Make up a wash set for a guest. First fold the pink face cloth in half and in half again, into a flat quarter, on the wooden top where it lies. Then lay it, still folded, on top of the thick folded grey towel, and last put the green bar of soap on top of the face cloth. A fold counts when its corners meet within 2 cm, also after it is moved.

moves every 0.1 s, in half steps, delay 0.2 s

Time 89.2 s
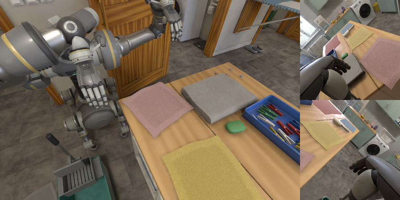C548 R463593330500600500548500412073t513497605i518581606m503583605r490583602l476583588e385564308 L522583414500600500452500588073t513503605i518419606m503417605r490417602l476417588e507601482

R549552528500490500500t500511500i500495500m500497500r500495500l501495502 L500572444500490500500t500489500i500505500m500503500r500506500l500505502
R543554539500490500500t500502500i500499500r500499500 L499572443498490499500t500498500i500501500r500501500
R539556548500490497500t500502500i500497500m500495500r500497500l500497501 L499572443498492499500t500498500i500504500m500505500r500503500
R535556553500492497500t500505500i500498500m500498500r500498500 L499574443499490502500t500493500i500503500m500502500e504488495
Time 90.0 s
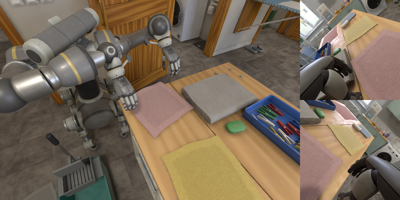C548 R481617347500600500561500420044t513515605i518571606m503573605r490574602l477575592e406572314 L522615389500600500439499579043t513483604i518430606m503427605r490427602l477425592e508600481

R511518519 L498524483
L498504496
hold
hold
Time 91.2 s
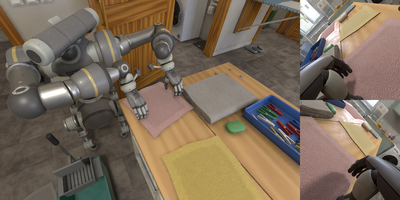C548 R489635347500600500563500422055t513506605i518573606m503573605r490574602l477575592e412585315 L527635378500600500437500577055t512494604i518427606m503427605r490427602l477425591e514599475

hold
hold
hold
Rt500497500i500502500m500503500r500503500l500502499 Lt500501500i500498500m500499500r500498500l501501500
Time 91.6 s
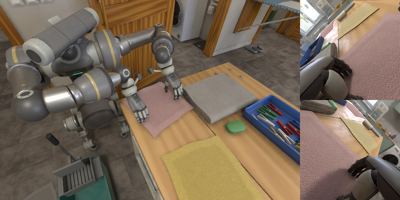C548 R489638347500600500563500422055t513506605i518573606m503573605r490574602l477575592e413586315 L527638377500600500436500577055t512494604i518427606m503427605r490427602l477425591e514600475

R500502500 L500502500t500503500i500497500m500497500r500497500l501500500
R500504500r500502500 L500504500
Rm500501500l500501500 L500506500l500499500
R500504500 L500506500
Ri500502500 L500506500l499499500
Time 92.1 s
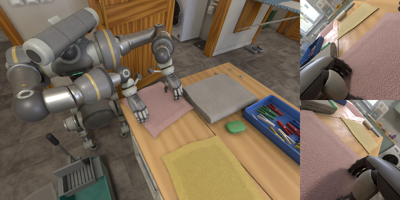C548 R489639347500600500563500422058t512504605i518574606m503575605r490576602l477577591e413587315 L527639377500600500437500577059t512497604i518425606m503425605r490424602l478425591e514600475

R500506500i500502499 L500506500l499498500
Rt500498499m500501500
Rt500500499i500501500m500499500r500499500l500496501 Lt501497500m500502500r500502500l500503501
R501506498t500504500i500496500m500495500r500495500l500493501 L500506500t501494500i500504499m500505500r500505500l500505500
Rt500506500i500494500 Ll500505500
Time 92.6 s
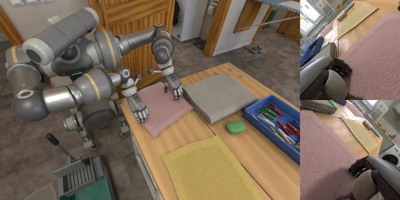C548 R489639347500600500563500422059t512504604i518575605m503575605r490576602l477577591e413587315 L527639377500600499437501577059t512496604i518425606m503425605r490424602l477424591e514600475

R500506500m500495500r500495500l500496500 L502506501502500501500t500494500i500505500m500505500r500505500l500502499
Rt500506500i500494500m500495500r500495500l500496500 Lt500494500i500506500m500505500r500505500l499499499
Rt500506500i500494500m500495500r500495500l500496500 Li500506500m500505500r500505500l499498498
Ri500494500m500495500r500495500l500496500 L500506500t500495500i500506500m500505500r500505500
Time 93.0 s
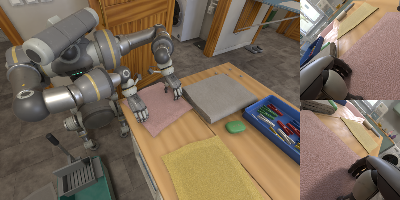C548 R489639347500600500563500422051t512507604i518571605m503571605r490570602l477569592e413587315 L527639378500600500437500577052t513493604i518428605m503429605r490430602l478432593e514600475

Rt500505500i500495500m500495500r500495500l500496500 Lt500495500i500505500m500505500r500505500
Rt500505500i500495500m500495500r500495500l500496500 Lt500495500i500505500m500505500r500505500l500502499
Rt500505500i500495500m500495500r500495500l500496500 Lt500495500i500505500m500504500r500505500l500505500
Rt500505500i500495500m500496500r500495500l500496500 Li500505500m500504500r500505500l500506500
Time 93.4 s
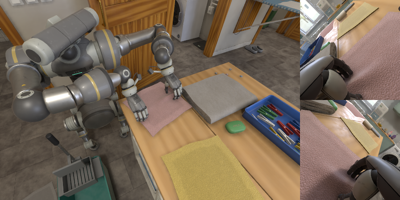C548 R489639347500600500563500422042t512511604i518566605m503566605r490564602l477564592e413587315 L527639378500600500437500577043t512489604i517434605m503434605r490436602l477430592e514600475

Rt500505500i500496500m500496500r500495500l500496500 Lt500495500m500504500r500505500l500506500
Rt500505500i500496500m500496500r500495500l500495500 Li500504500m500504500r500505500l500505500
Ri500496500m500496500r500495500l500495500 Lt500495500i500504500m500504500r500505500l500505500
Rt501505500i500496500m500496500r500495500l500495500 Li500504500m500504500r500505500l500505500
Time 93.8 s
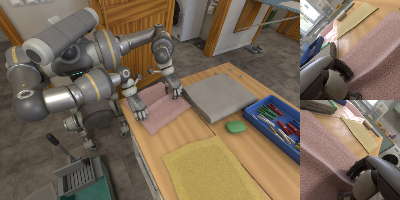C548 R489639347500600500563500422035t512514604i518562605m503561605r490558602l477559592e413587315 L527639378500600500437500577036t512486604i517438605m503438605r490443602l477438591e514600475

Rt501505500i500496500m500496500r500495500l500494500 Lt500495500i500504500m500504500r500505500l500505500
Rt500505500i500495500m500496500r500495500l500494500 Lt501495500i500504500m500504500r500505500l500505500
Rt500506500m500496500r500495500l500494500 Lt501495500i500504500m500504500r500505500l500504500
Rt500506500i500495500m500496500r500494500l500494500 Lt500494500i500504500m500504500r500505500l500504500
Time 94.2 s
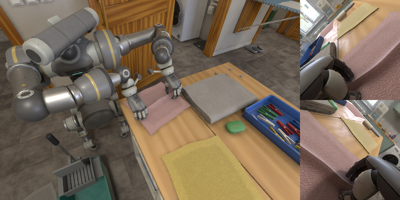C548 R489639347500600500563500422027t512517604i517558605m503556605r490551602l476552592e413587315 L527639378500600500437500577029t512483605i517442605m503442605r490449602l477444592e514600475

R501506498500500500500t500506500i500495500m500496500r500494500l501494500 Lt500494500i500504500m500504500r500505500l500504500
Rt500507500i500495500m500495500r500494500l501494500 Lt500494500i500504500m500504500r500505500l500504500
Rt500507500i500495500m500495500r500494500l500494500 Lt500493499i500505500m500504500r500505500l500504500
Rt500507500i500495500m500495500r500495500 Lt500493499i500505500m500504500r500506500l500504500
